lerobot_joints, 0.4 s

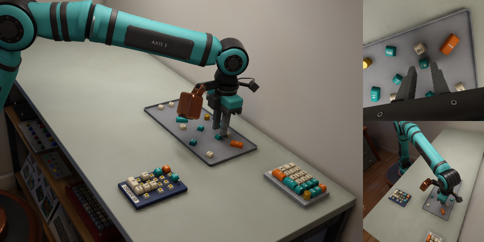R joints 26 20 81 0 79 153, 775 -345 39, 0 0 -100, 2 -100 0, 26. Camera 138 -1164 658, 45 73 -51, 87 -48 8
{"j1.pos": 25.8, "j2.pos": 19.6, "j3.pos": 81.0, "j4.pos": 0.1, "j5.pos": 79.2, "j6.pos": 153.1, "grip.pos": 24}

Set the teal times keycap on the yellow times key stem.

{"j1.pos": 25.8, "j2.pos": 19.9, "j3.pos": 82.2, "j4.pos": 0.1, "j5.pos": 77.7, "j6.pos": 153.0, "grip.pos": 24}
